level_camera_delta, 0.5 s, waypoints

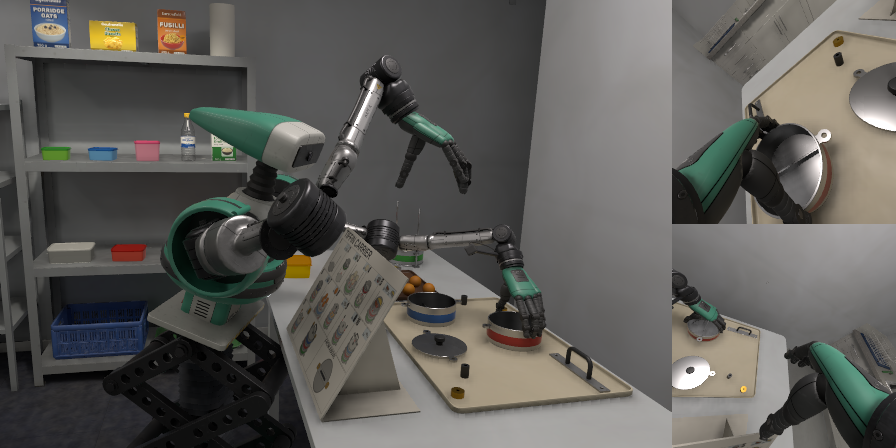R 185 143 1043, 0 100 0, 98 0 -20, 96, tips 15 -12 123, 21 106 124, 4 106 125, -13 107 122, -28 104 102. L 452 515 1278, 0 100 0, -23 0 97, 96, tips 16 24 117, 21 -116 118, 4 -116 119, -13 -113 118, -27 -106 101. Base. Camera 1312, 1 21 98, 100 -3 0

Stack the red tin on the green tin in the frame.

R500500500 L489421542t499478507i499520507m500513504r500506502l499500500
